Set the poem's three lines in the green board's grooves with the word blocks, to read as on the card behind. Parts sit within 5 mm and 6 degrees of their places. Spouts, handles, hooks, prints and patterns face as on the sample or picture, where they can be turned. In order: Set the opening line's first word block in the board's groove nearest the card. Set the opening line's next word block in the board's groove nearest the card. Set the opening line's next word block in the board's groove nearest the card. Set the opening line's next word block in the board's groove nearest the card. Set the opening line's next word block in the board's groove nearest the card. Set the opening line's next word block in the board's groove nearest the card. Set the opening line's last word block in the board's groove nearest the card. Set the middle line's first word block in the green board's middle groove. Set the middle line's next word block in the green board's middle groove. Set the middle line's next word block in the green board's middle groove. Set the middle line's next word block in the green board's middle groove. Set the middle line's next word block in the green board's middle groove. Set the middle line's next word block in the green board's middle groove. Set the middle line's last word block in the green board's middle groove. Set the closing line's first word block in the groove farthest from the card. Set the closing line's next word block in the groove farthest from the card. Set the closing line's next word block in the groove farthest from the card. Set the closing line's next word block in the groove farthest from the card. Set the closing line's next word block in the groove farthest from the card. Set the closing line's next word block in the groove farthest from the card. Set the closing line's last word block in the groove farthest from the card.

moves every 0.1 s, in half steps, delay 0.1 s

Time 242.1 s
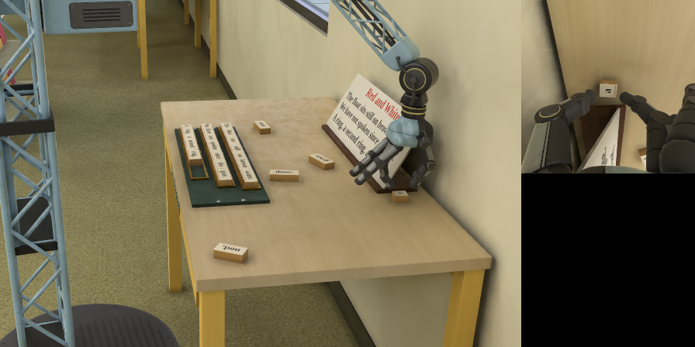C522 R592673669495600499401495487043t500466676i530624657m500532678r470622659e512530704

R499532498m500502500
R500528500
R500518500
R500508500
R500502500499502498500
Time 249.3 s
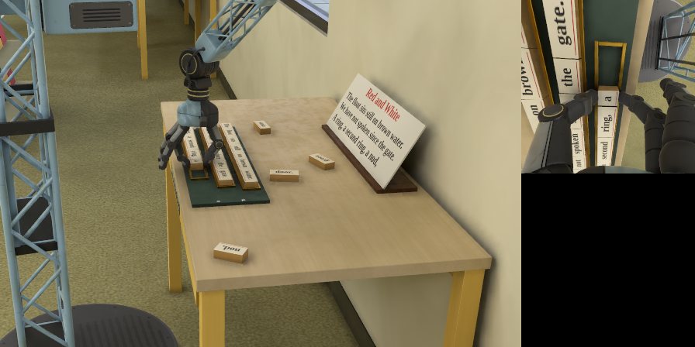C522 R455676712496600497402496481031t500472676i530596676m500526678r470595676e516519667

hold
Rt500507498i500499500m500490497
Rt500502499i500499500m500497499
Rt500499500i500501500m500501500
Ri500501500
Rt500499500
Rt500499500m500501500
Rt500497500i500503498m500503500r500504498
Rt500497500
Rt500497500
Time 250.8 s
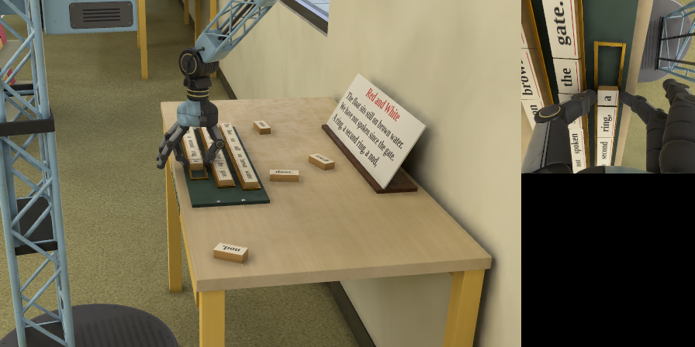C522 R455675712496600497402496481041t500467676i530600674m500531678r470598674e515518667

R502468495t500499500
R505466479500496500500t500501500i500510494r500510495
R510470459500490500500t500502500i500516490r500517490
R518478427500482500500i500519488r500515491
R523484399500474500500i500515490r500512492
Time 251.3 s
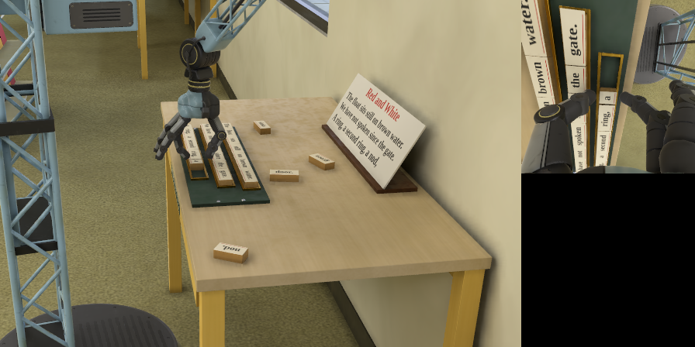C522 R457668704497600497403496475041t500467676i530615665m500531678r470612666e514507661

R530490377500470500500i500509493r500509494
R530492366500468500500i500504496r500508494
R531494363500468500500i500503497r500506495
R533494362500468500500i500504496e467446434
R533496362498468501500e467452443
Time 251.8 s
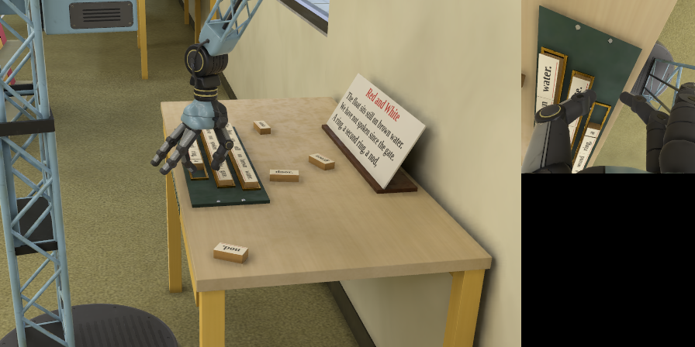C522 R465666671498600497414497449040t500467676i530621660m500531678r470624658e506493641

R533498362498466501500e466456441
R533500362498466501500e464464437
R534500359500468500500e463472440
R533504362500468500500e465478439
R533506362498468501500
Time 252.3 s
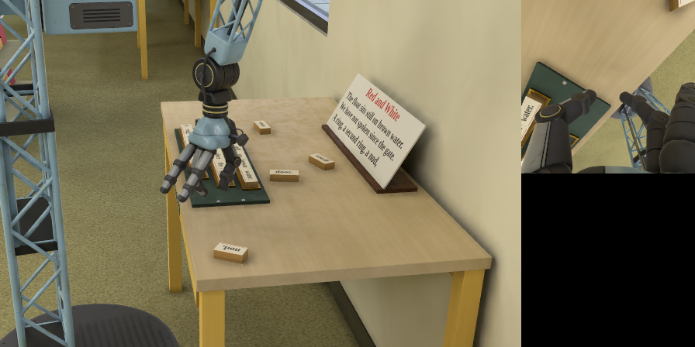C522 R474666635498600497433496426040t500467676i530621660m500531678r470624657e497484624

R531512363498468501500
R534514364500468500500
R532516365500468500500
R530516373500470500500
R525514394498474501500
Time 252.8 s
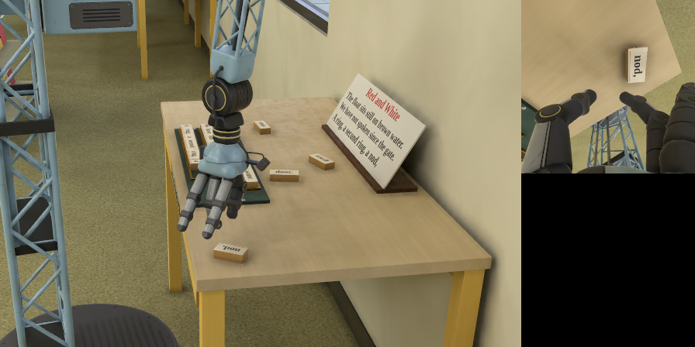C522 R482669601498600497457496410040t500467676i530621660m500531678r470624657e487485606

R518508420498480501500
R513504452499488498500
R506502477
hold
R500500500498500501500
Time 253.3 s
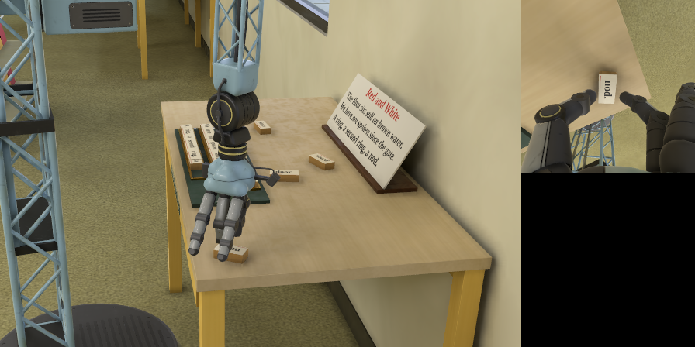C522 R484671588499600496466496406040t500467676i530621660m500531678r470624657e482486600

hold
hold
R500508500t500498500m500501500
R503518501t500496500m500503500
R504528503
